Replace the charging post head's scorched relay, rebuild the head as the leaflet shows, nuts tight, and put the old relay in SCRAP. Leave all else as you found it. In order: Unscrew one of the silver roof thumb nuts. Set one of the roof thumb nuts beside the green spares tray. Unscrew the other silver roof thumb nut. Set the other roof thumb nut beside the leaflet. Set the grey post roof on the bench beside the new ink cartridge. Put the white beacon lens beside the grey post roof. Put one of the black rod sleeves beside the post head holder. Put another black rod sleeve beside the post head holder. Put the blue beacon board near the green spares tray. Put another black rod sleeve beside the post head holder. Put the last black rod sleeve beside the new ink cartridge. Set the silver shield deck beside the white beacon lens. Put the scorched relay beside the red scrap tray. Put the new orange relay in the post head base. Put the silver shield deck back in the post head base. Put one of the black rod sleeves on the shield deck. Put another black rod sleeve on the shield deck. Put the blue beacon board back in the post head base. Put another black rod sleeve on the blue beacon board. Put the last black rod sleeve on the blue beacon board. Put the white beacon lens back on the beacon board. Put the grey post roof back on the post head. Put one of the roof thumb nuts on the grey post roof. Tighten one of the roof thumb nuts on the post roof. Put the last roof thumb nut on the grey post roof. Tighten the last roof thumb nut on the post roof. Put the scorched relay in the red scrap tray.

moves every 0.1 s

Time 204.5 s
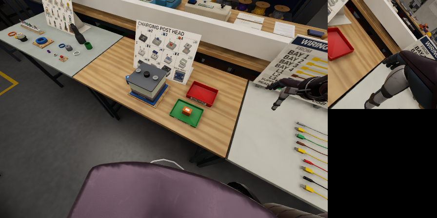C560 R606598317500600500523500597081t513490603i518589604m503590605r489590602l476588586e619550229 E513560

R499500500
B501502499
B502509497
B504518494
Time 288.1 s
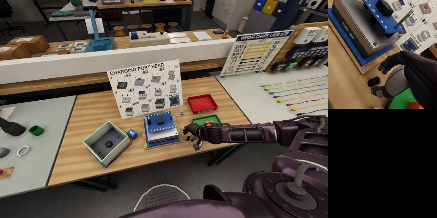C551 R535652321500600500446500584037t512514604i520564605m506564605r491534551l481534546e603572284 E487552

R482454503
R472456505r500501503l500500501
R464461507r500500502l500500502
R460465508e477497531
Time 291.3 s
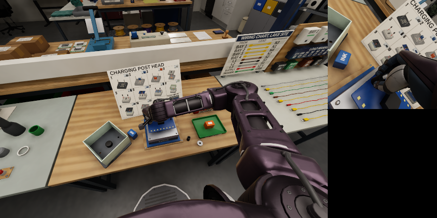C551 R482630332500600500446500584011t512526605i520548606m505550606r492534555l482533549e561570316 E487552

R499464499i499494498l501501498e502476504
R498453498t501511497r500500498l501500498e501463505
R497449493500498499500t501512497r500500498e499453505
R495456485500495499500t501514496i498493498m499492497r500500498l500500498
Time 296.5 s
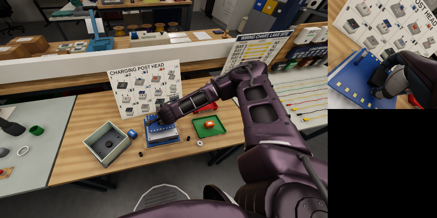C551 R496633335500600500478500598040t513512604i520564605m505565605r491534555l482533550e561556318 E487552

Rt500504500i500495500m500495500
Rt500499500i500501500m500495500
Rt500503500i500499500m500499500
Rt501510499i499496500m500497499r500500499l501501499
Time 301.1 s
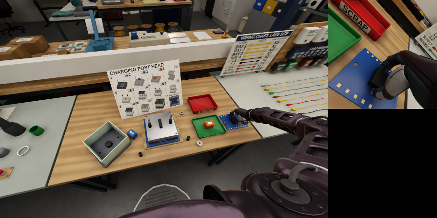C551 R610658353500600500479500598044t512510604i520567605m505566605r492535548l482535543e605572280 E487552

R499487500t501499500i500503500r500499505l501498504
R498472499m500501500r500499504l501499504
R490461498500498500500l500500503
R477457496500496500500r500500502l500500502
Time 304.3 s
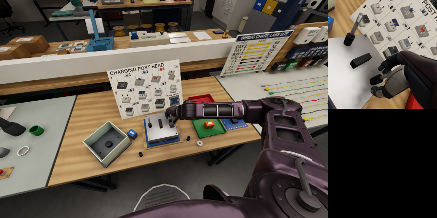C551 R510638338500600500447500585035t513515604i520563605m505563605r492534555l482533550e586575302 E487552

R499506499t500504500i500495500m500495500
Rt500504500i500495500m500495500
Rt500504500i500495500m500495500
Rt500504500i500495500m500495500
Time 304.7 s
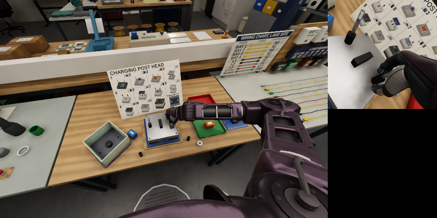C551 R510639338500600500447500585025t513519604i520557605m505557605r492534555l482533550e586576302 E487552

Rt500504500i500495500m500495500
Rt500504500i500495500m500495500
Rt499504500i500495500m500495500
Rt499504500i500495500m500494500
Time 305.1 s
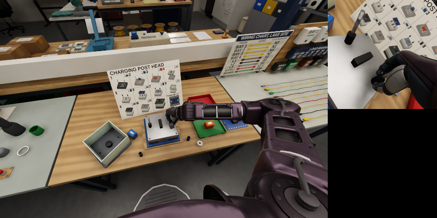C551 R510639338500600500447500585015t513524605i520551606m505551606r492534555l482533550e586576302 E487552

Rt500505500i500494500m500494500
Rt500505500i500499500m500499500
Rt501504499i500497499m500497498
R500494499t501510497i499495498m500495497r500500498l500500499
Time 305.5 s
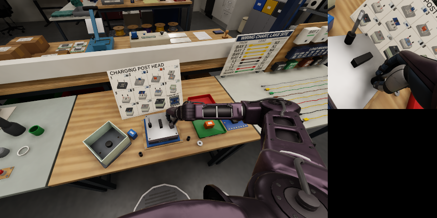C551 R510639338500600500447500585012t513526605i520550606m505550606r492534555l482533550e586576302 E487552

R499485500t502515495i499492497m500492496l501500498
R499473500t501514495m500492496r500500497e505483502
R500461499t501515495i498491497m500491496l501500498
R500452499r500500498l500500498
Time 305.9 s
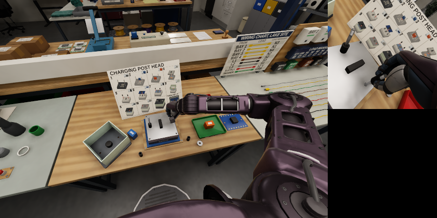C551 R510626338500600501447500585009t513527604i520548606m505549605r492534553l483533547e587570302 E487552

R499449499r500500498
R506460501
R518482503499499500500r499500498l500500498
R525509505
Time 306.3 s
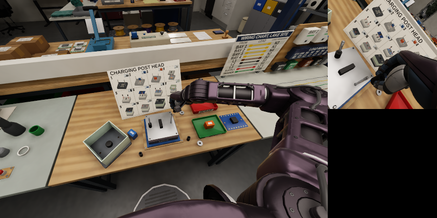C551 R516613339500600500446500584010t513527604i520548606m506549606r492534550l482533545e592562300 E487552

R526530506r500500498
R524544505
R520548504r500501498l500501499e507512490
R517549504
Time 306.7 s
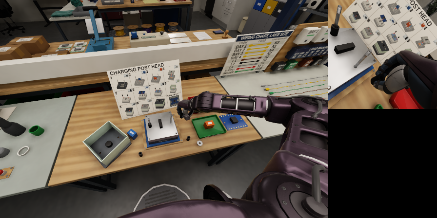C551 R524629341500600499446500584010t513527604i520548606m506549606r492534549l482533544e596567295 E487552

R515549503
R511547501
R507542501
R503534500
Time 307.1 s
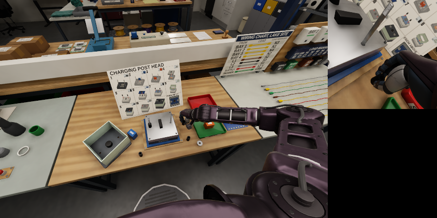C551 R530649343500600499446500584010t513527604i520548606m506549606r492535548l482534544e594574294 E487552

R500524499
R499512499
R499504499
hold
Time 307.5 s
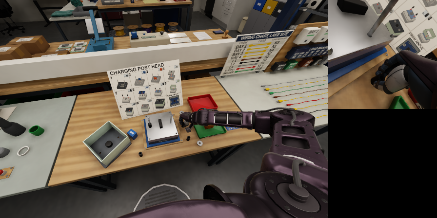C551 R530656343500600500446500584010t513527604i520548606m506549606r492535548l482534544e593578294 E487552

R500500500
Rr500501499l500501499
Rt500507498i499496498m500496498
R499501500t500499500i500501500m500501500r500499500l500500501
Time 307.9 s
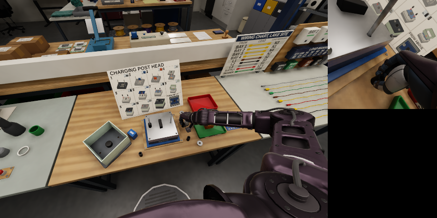C551 R530656343500600500446500584010t513526604i520548605m506549605r492535547l482535543e593578294 E487552

Rt500498500i500503500m500503500r500499501l500499501
Rt500496500i500505500m500505500
R499500499t500489500i500514500m500514500r500500502l500499502
R499498499t500488500i500514500m500514500r500500503l501499503
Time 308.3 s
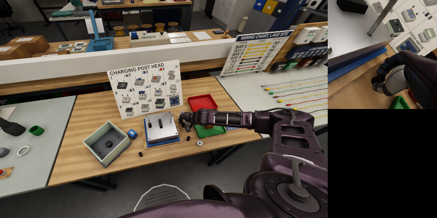C551 R530656343500600500446500584020t513521605i520554606m506554605r492534549l481534544e593578294 E487552

R499488499t500494500i500510500m500509500r500499503
R500473499i500503500r500500505
R499460499r500500504l500500501e510477499
R497450499l500500501e511473498
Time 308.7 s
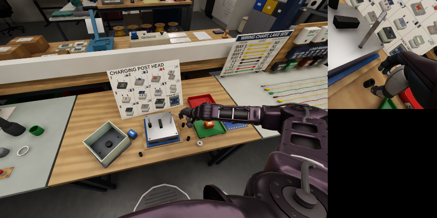C551 R530646343500600500446500584036t513515605i520564606m506564605r492534554l482533547e595573293 E487552

R492447498r500500502l500500501e508475499
R485447496l500500501
R476451494l500500501
R468456493l500500501
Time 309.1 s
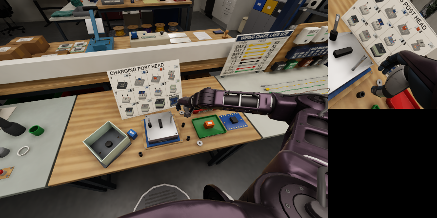C551 R522622341500600500446500584036t513515605i520563606m506564605r492534555l482533548e597564295 E487552

R461462491l500500501
R456468490l500500501
R452477489e467494529
R448485488e461498530
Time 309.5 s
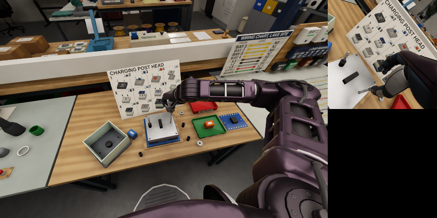C551 R506610337500600500446500584036t513515605i520563606m506564605r492534555l482533549e586561305 E487552

R448497487l501500501e456501528
R449510487e454502525
R458525490e458508518
R471539493
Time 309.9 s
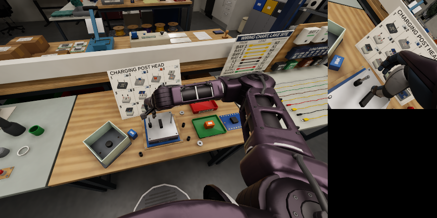C551 R486614332500600500446501584036t513515605i520563606m506564605r492534556l482533550e567563316 E487552

R484544496
R494542497
R499529498
R500513499
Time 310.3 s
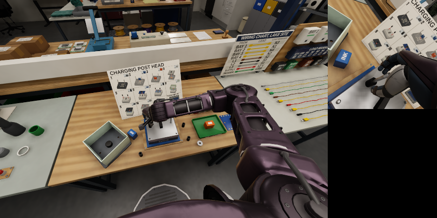C551 R482631331500600499446501584036t513515605i520563606m506564605r492534556l482533550e561573315 E487552

hold
hold
R500501499t500501500i500498500m500498500
R500507500t500505500i500494500m500494500
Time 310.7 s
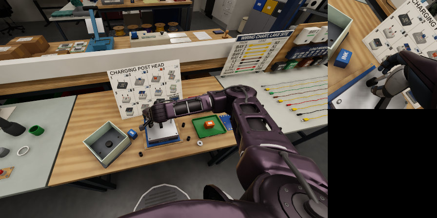C551 R482632332500600500446500584034t513516605i520562606m506563605r492534556l482533550e562574315 E487552

R500514500501500500500
R499516500t500505500i500494500m500494500
R499514499t500505500i500494500m500494500e499505499
R500509499t500504500i500494500m500494500
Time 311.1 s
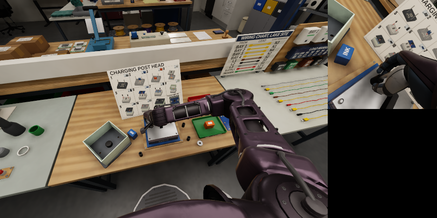C551 R482638332500600501446500584021t513522605i520555606m506555606r492534556l482533550e561577314 E487552

R499504499t500505500i500494500m500494500
Rt500504500i500493500m500494500
Rt500505500i500493500m500494500
Rt499500500i500493500m500499500
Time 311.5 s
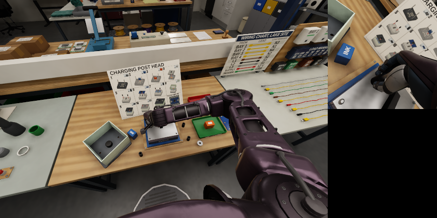C551 R482639332500600501446499584012t513525605i521548606m506550606r492534556l482533550e561578314 E487552

R500500499t500505498i499497498m499497498
Rt501511497i498496498m499495497r500500498l500500498
R500498499t502515495i498495497m499493496
R500490499t501511497i499495498m500495498r500500497
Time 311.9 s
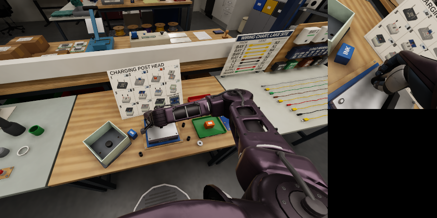C551 R482638332500600500446500584010t513527604i520548606m505549605r492534554l482533548e561577314 E487552

R499479499t501511497i499494498m500494498l500500498
R499466499t501510497r500500498
R499454499r500500498l501500498
R499447499e503464507
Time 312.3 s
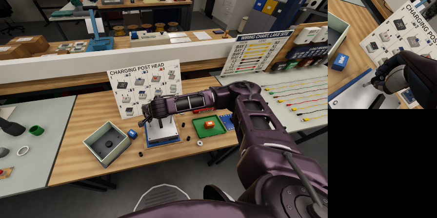C551 R482625332500600501446499584010t513526604i521548606m505549606r492534552l482533547e562570316 E487552

R497450500500501500500t501513496i498493497m500493497r500500498l500500498e497455508
R484470506500505500500t501514496i498492497r500500498e481461510
R472496513499508499500t501515495m500492496r500500498l500500498e464478510
R467520517499509499500r500500498e457497508
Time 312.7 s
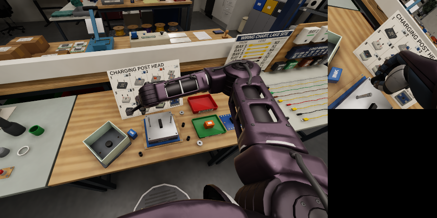C551 R476612335500600500452500588009t513527604i520548606m505549606r492534550l482533545e554556320 E487552

R469537516500510500500r500501498l500501498e459514505
R472546514501510500500l500501499
R475547512501510500500
R478549510501510501500
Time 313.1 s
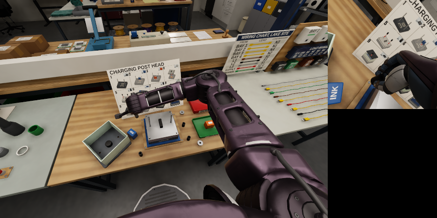C551 R463631342501600500467501594009t513527604i521548606m506549606r492534548l482534543e538564320 E487552

R481550508501509501500r499501499l500501499
R487548506501508500500
R492544503501507500500
R496533500
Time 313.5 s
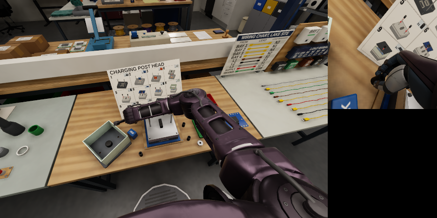C551 R458649345500600500477500597009t513527604i521548606m506549606r491535547l482535542e527579316 E487552

R499522499
R500511499
hold
hold
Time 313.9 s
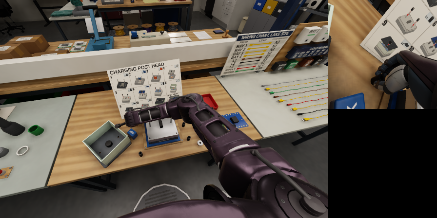C551 R458655345500600500478500597009t513527604i521548606m506549606r491535547l482535542e525583314 E487552

R500500498
Rt501511497i498494498m499494497r500501500
R500501499t500504499i499498499m500498499
Rt500499500i500501500m500501500r500499500
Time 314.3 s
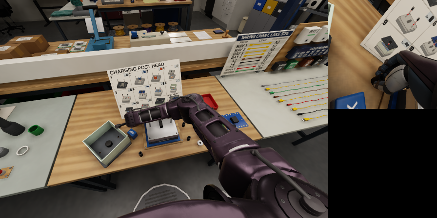C551 R458655345500600500478500597011t513526604i520548606m505549605r491536547l482535542e526583314 E487552

Rt500497500i500503500m501503500r500499500
Rt500495500i500505500m500505500
R499499499t500488499i501515499m500513499r500499503l501498502
R499495499t500491500i500513500l500498505
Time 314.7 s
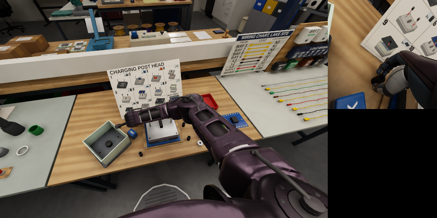C551 R458655345500600500478500597027t513518604i521557605m506558605r492534548l482534543e525583314 E487552

R500483499t500496500i500508500m500507500r500499506l500499503
R501471499500499500500l500499505e507481507
R501468498500493500500e511476509
R503470498500486500500r500500502
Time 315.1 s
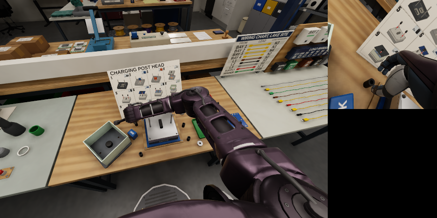C551 R459645344500600501471499596033t513516604i520562606m506562605r492534553l482533549e529577317 E487552

R507474497500483500500r500500502
R509474497500482500500l500500501
R511476496500482500500
R512477496500482500500
